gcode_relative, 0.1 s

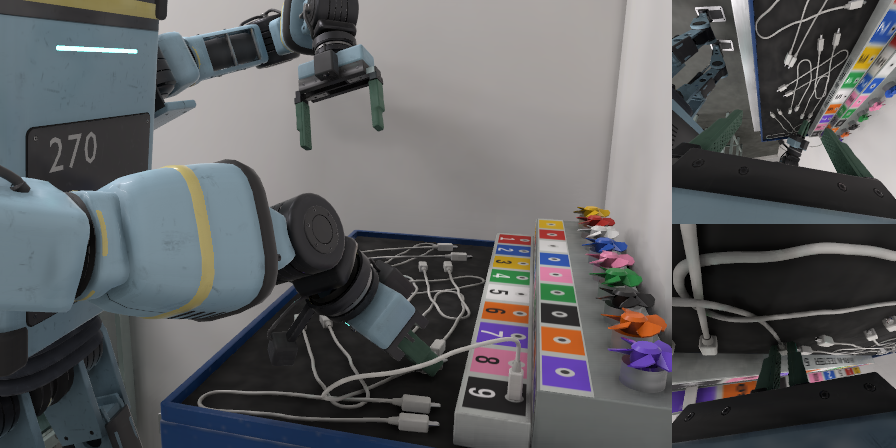R 523 -113 16, 53 47 -70, -66 75 0, 11. L 358 209 216, 19 -48 -86, 95 -15 29, 110. Base. Camera 575 -730 310, -22 94 -24, 97 23 0

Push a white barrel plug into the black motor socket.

T1 G91 G1 X0.9 Y0.3 Z14.0 A-1.3 B-0.8 C1.0 S0.2
